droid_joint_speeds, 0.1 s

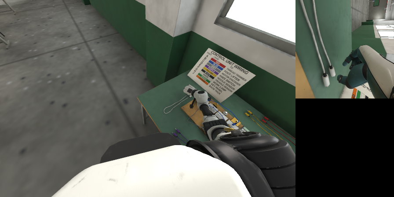R joints 14 31 39 -79 22 42, 516 -505 39, 44 -53 -73, 76 65 -1, 17, tips 15 24 125, 15 69 126, 6 44 74, -10 41 67, -22 39 60. Torso joints 452. Base. Head -12 57. Camera 59 -20 781, 53 -11 -84, -21 -98 0

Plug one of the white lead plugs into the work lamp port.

[0.06, -0.08, -0.15, 0.16, -0.08, -0.19, 0.82, 0.000, 0.000, 0.000, 0.000, 0.000, 0.000, 0.000, 0.000, 0.000, 0.000, 0.000, 0.000, 0.000, 0.000, 0.000, 0.000, 0.000, 0.000, 0.00, 0.00, 0.00]
